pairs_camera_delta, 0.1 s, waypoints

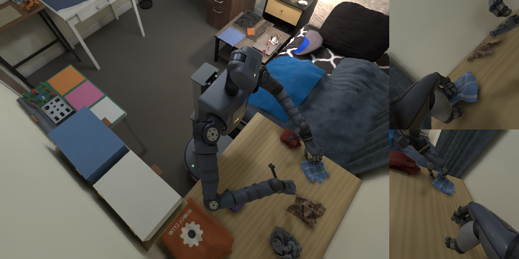R 503 329 1178, 7 43 90, 99 -13 -1, 41, tips 15 19 124, 21 75 125, 4 75 126, -13 75 122, -27 77 109. L 742 197 1327, 21 76 62, -34 -53 77, 35, tips 15 -22 124, 21 -72 125, 4 -72 125, -13 -72 121, -27 -74 109. Base. Camera 1310, -3 -44 -90

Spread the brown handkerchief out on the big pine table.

R: position x=+0 y=-1 z=+0 grip=+1 thumb thumb_x=+0 thumb_y=+0 thumb_z=+0 index index_x=+0 index_y=+1 index_z=+0 ring ring_x=+0 ring_y=-1 ring_z=+0 little little_x=+0 little_y=+0 little_z=+0 | L: position x=-4 y=-15 z=-11 rotation rx=+3.7 ry=-1.4 rz=+0.6 grip=-1 thumb thumb_x=+0 thumb_y=+0 thumb_z=+0 index index_x=+0 index_y=+0 index_z=+0 middle middle_x=+0 middle_y=-1 middle_z=+0 ring ring_x=+0 ring_y=-1 ring_z=+1 little little_x=+0 little_y=+0 little_z=+0 | base forward=+0 left=+0 turn_left=+0.0
